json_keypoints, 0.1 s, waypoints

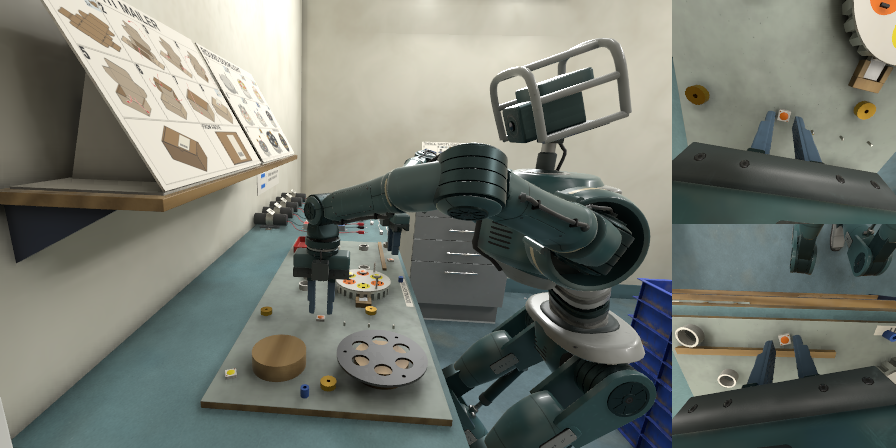R 331 -216 52, 0 0 -100, -26 97 -1, 26. L 516 166 41, 0 0 -100, -100 0 0, 26. Base. Camera 455 828 392, 5 -97 -25, -100 -6 3
{"right": {"points": [330.1, -215.9, 171.6, 336.6, -238.4, 51.8, 324.9, -194.4, 51.5]}, "left": {"points": [515.7, 165.1, 161.4, 493.1, 165.6, 41.4, 538.6, 165.5, 41.5]}, "base": [0.0, 0.0, 0.000]}

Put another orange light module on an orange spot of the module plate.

{"right": {"points": [330.4, -215.8, 171.7, 336.8, -238.3, 51.8, 325.2, -194.2, 51.6]}, "left": {"points": [515.8, 165.2, 152.0, 493.2, 165.7, 32.0, 538.7, 165.7, 32.1]}, "base": [0.4, 0.3, 0.000]}
